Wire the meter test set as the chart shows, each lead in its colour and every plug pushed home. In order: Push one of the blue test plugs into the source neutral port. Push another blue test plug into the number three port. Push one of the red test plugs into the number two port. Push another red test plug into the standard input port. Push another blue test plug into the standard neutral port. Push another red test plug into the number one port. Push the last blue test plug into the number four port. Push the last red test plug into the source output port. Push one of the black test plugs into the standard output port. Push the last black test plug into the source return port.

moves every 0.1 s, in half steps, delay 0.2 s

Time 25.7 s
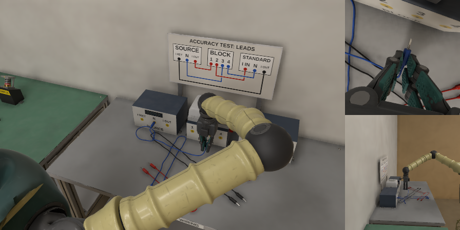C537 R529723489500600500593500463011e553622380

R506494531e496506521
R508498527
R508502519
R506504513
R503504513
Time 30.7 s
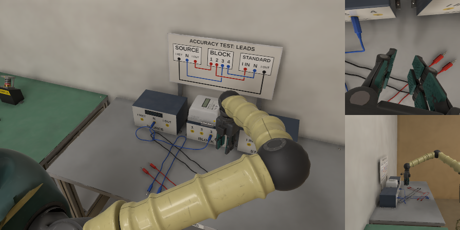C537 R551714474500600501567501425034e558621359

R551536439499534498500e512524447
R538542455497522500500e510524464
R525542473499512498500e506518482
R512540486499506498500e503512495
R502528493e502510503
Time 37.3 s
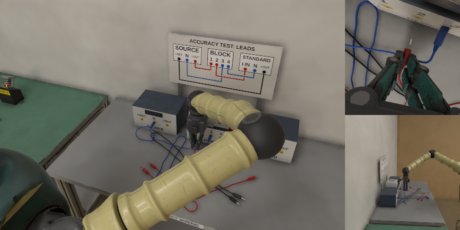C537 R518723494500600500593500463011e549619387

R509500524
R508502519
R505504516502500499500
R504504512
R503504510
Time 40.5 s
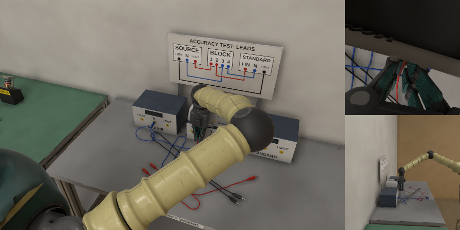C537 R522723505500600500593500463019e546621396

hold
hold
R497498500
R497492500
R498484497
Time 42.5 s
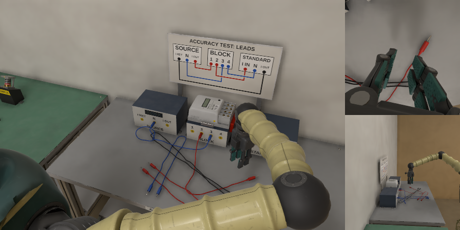C537 R564717457500600501546501411034e561627339

R515542483499508498500
R505530493
R500518497
R497508500500500500500
hold
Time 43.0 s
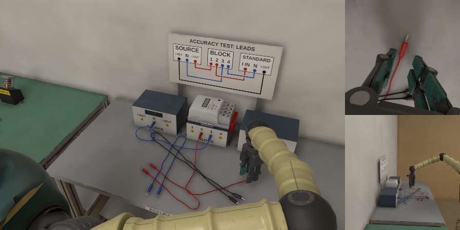C537 R570728451500600500537500407034e562631337

R498498501
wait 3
R498498501
hold
hold
R498500501500500500493
R501506507500502500500
R501514512
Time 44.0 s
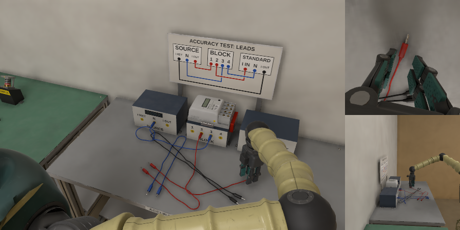C537 R570729451500600500537500407034e562631337

R502520509500502500500
R501520504e503512510
R498514501
R499512498
R498508501
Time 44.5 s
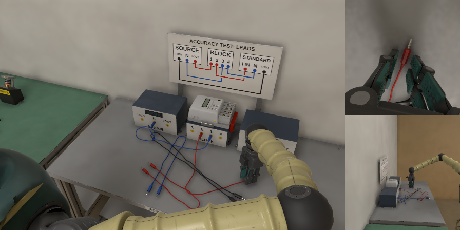C537 R570734453500600500536500407027e562632340

R498504501
hold
hold
R499502498500500500473
hold
hold
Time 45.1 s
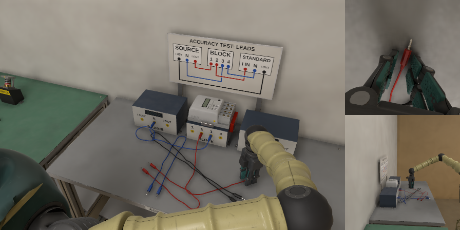C537 R570735453500600500536500407027e562632341

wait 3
R498500501
hold
R498496501
R498490501
R498478501
R498464501500498500500
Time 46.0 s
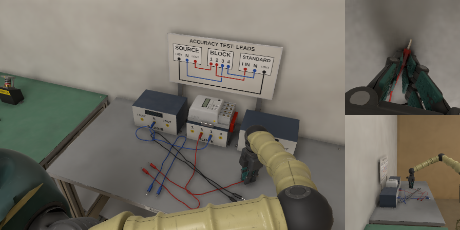C537 R570735453500600500536500407011e562632341

R497452505500492500500
R494442512500480500500e496486498
R493440521500464500500e496486508
R491452527500448500500e496486521
R492470535500436500500e496488531
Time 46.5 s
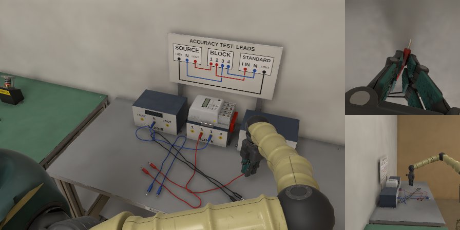C537 R569721455500600501550501413011e561629340

R491492540500428500500e498496540
R495508545500434500500e499502547
R502516547502450499500
R505520545502468499500
R506518536502484499500
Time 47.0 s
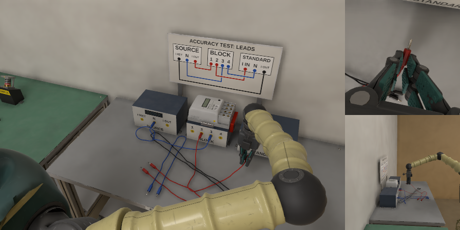C537 R568720466500600500590500456011e560627351

R505512526502494499500
R505504516
R502500509500500500500
hold
hold
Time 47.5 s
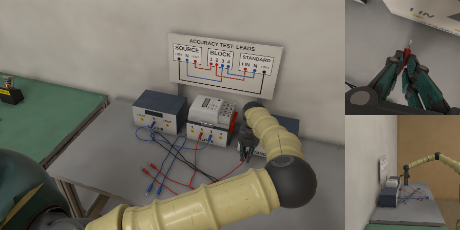C537 R570723473500600500593500463011e560627359

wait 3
R499500498
hold
hold
R500498500
hold
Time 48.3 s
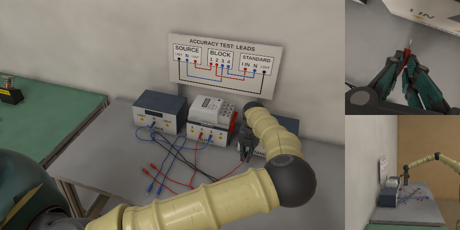C537 R570723473500600500593500463011e560627359

hold
R501496512
R505492526
R506494531
R507498528e497504525
R506500521e499508518
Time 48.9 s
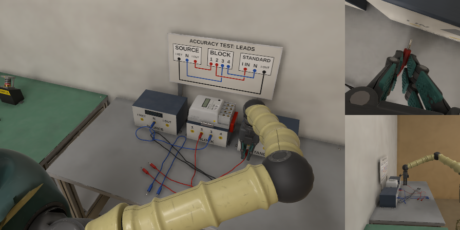C537 R571722477500600500593500463011e559627363

R507504515
R504504512
R501502512
R501500507
hold
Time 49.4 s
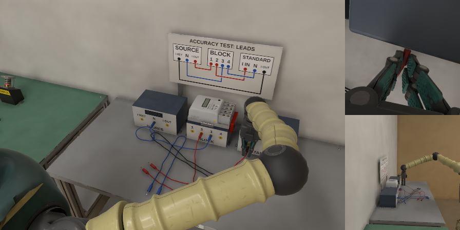C537 R573723481500600500593500463011e558628367

hold
R502500506
R506498513
R506498518
R506498518
R506500518
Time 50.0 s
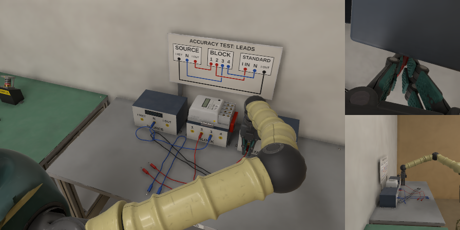C537 R573723483499600500593500463011e558628370

R508500519
hold
hold
R502500506
R501500504
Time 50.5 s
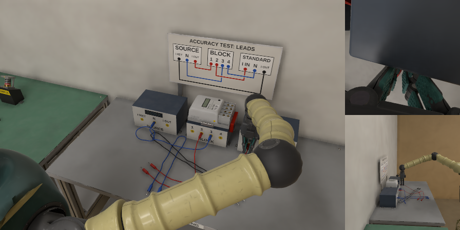C537 R574723485499600499593500463011e557628372

R501500502
hold
R500498503502500499500
hold
R498500501500500500500
hold
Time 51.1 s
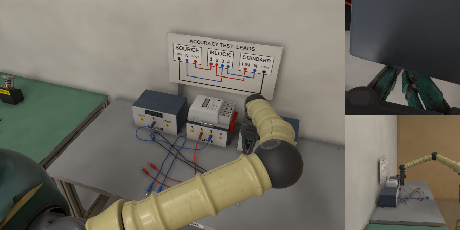C537 R574723485500600500593500463011e557628372

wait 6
R500498500500500500523
hold
hold
R497500500
hold
hold
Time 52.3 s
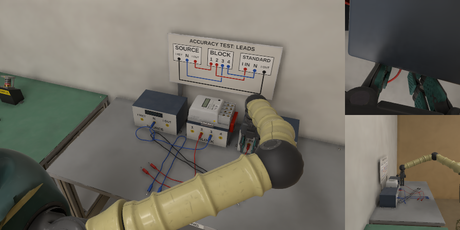C537 R574723485500600500593500463034e557628371

hold
R498494501
R498490501
R493480495502496499500
R490470487502492499500
R480462481500478500500
